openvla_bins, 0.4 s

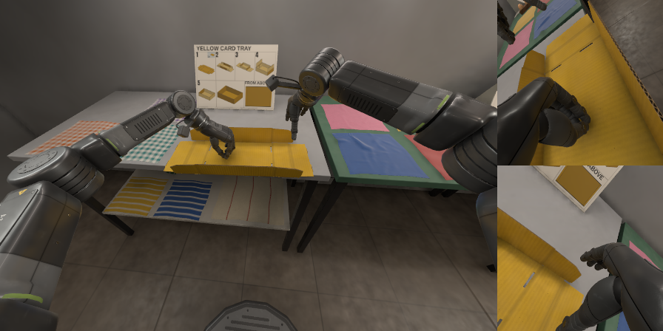R 147 -134 567, 1 71 70, 4 -70 71, 96, tips 15 -12 123, 21 106 124, 4 106 125, -12 107 122, -28 103 103. L -87 -38 615, 3 70 72, -100 9 -4, 0, tips 14 -42 123, 21 -50 125, 4 -49 124, -12 -51 122, -27 -53 109. Base. Head 6 36. Camera 1266, -2 -70 -71

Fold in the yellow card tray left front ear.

137 142 173 128 129 129 255 128 128 128 128 128 128 128 128 128 128 128 128 128 128 128 128 127 128 128 128 128 0 128 128 128 128 128 128 128 128 128 128 128 128 128 128 128 128 128 128 128 128
